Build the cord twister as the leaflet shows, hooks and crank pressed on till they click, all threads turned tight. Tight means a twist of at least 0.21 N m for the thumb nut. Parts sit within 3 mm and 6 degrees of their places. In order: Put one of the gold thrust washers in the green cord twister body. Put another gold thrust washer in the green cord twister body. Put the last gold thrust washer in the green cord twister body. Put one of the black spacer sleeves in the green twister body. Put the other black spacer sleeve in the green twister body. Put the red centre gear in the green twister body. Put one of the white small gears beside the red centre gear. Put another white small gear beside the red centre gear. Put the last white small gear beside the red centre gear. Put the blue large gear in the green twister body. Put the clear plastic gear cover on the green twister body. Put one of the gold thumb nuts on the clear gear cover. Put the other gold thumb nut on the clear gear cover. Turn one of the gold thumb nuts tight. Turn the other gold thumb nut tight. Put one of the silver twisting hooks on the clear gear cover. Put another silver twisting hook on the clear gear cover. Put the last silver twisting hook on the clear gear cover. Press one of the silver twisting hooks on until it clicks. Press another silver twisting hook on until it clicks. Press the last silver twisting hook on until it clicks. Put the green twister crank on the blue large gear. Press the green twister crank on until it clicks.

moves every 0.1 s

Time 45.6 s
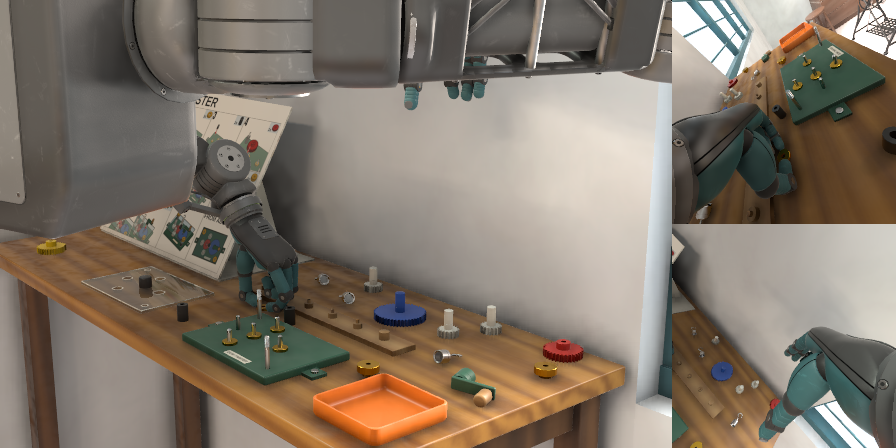C514 R530534552500600500555500584096t515488623i521606624m504606625r487607622e567506457 L473618601499600500424499565007t517470606i518439608m506457574r490460566e385536582

Lt501500500i500501500
Lt501498499i501502499m500500498r500500498
Lt501497498i501503498m500500497r500500497
Lt500496499i500504499m500500497
L499500499i500505499m500500497r500500497
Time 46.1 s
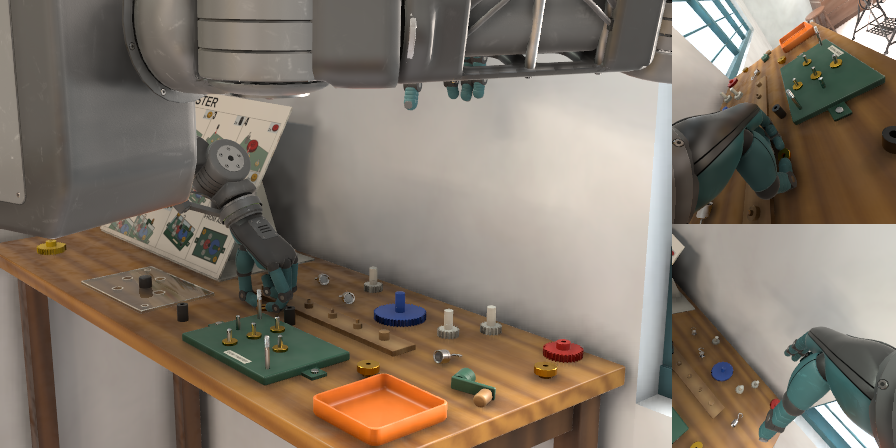C514 R530534552500600500555500584096t515488623i521606624m504606625r487607622e567506457 L473618601499600500424499565007t518469606i518439608m507457571r490460563e385536582

L499489497500499500500m500500497r500500497
L498477493500498500500i501505498m500500497
L496465482500494500500m500500497r500500497e474479506
L493461471500491500500e464475504
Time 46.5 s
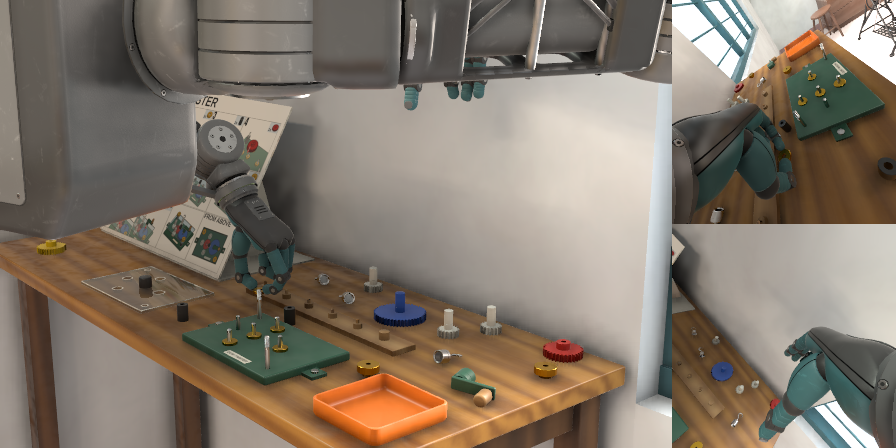C514 R530534552500600500555500584096t515488623i521606624m504606625r487607622e567506457 L472608596499600501421499561006t518469607i518439608m507457567r490460559e379532583

L491462461500488500500t500497498m500500497r500499498e463474502
L490469457499486500500
L491491456499485500500
L492515458499485499500m500499499r500499499
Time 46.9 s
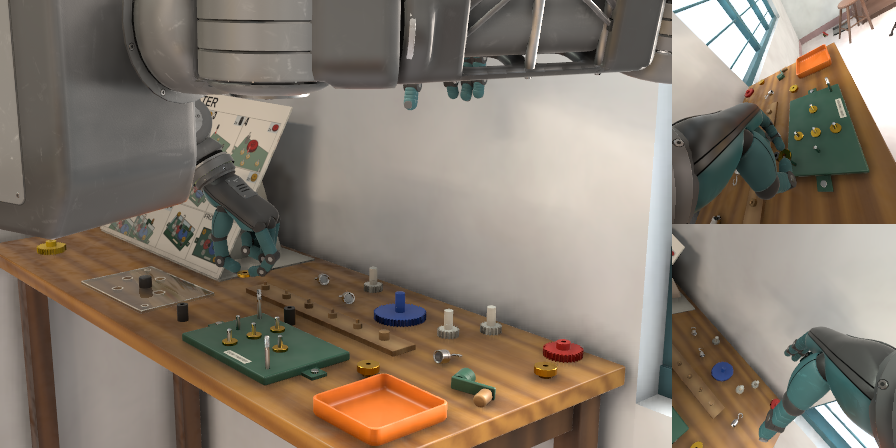C514 R530534552500600500555500584096t515488623i521606624m504606625r487607622e567506457 L468600579499600501410499544006t518469607i518439608m507456565r490459558e366523583

L494527467499488499500
L497525479499492499500
L499515492
L500506497500499500500
